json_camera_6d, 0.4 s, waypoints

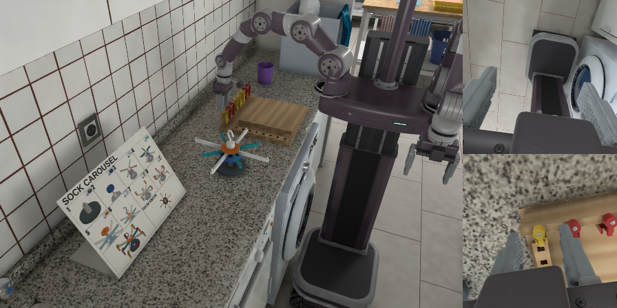R -39 -229 1742, -4 80 60, 39 -54 74, 43. L 565 58 1087, 0 80 59, -92 -23 31, 94. Base. Camera 971, 0 -80 -59
{"right": {"position": [-0.039, -0.229, 1.742], "rotation": [-0.918, -0.270, 0.290, 0.394, -0.539, 0.744], "gripper": 0.043}, "left": {"position": [0.565, 0.058, 1.087], "rotation": [-0.385, 0.548, -0.743, -0.923, -0.231, 0.308], "gripper": 0.094}, "base": [0.000, 0.000, 0.000]}

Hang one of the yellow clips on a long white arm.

{"right": {"position": [-0.039, -0.228, 1.742], "rotation": [-0.917, -0.274, 0.290, 0.396, -0.540, 0.743], "gripper": 0.043}, "left": {"position": [0.565, 0.058, 1.087], "rotation": [-0.386, 0.548, -0.742, -0.923, -0.232, 0.308], "gripper": 0.094}, "base": [0.000, 0.000, 0.000]}
